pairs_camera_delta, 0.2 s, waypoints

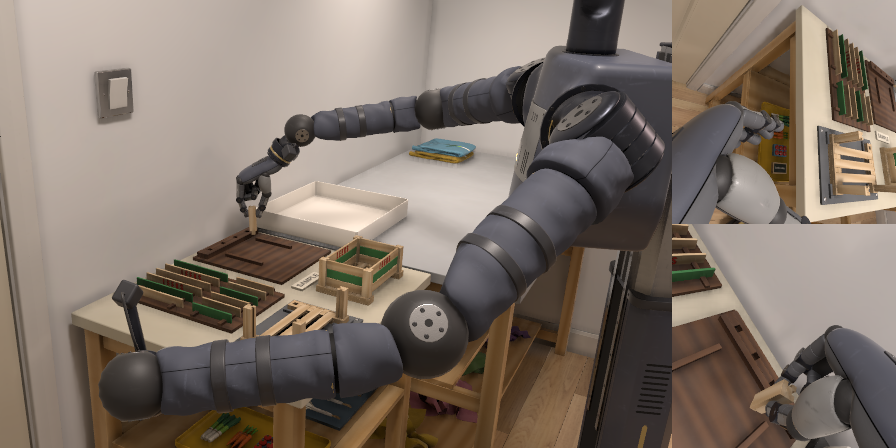R -194 -29 1584, -5 94 35, -100 -4 -2, 3, tips 15 35 125, 16 61 125, 7 44 66, -10 40 58, -21 40 53. L -184 187 930, 57 1 82, 79 -28 -55, 96, tips 15 12 123, 21 -106 124, 4 -106 125, -13 -107 122, -28 -104 102. Camera 609, 4 -94 -34

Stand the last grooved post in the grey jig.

R: position x=+10 y=+11 z=-28 rotation rx=+0.2 ry=-14.2 rz=-4.9 grip=-3 thumb thumb_x=+1 thumb_y=+10 thumb_z=-3 index index_x=+1 index_y=-9 index_z=-3 middle middle_x=+0 middle_y=+0 middle_z=-2 ring ring_x=+0 ring_y=+1 ring_z=-2 little little_x=+0 little_y=+0 little_z=+0 | L: position x=-1 y=+0 z=-1
